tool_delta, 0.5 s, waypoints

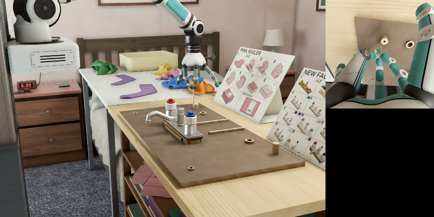R 132 335 1640, 0 100 0, -49 0 -87, 2, tips 0 -7 146, 97 -32 140, 6 8 147, -6 8 147, -96 -31 142. Base. Camera 457, -1 26 97, 100 2 0

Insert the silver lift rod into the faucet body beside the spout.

R505514450500499484498t500506497i500500500m496495496r505494496l500500500 B500500500
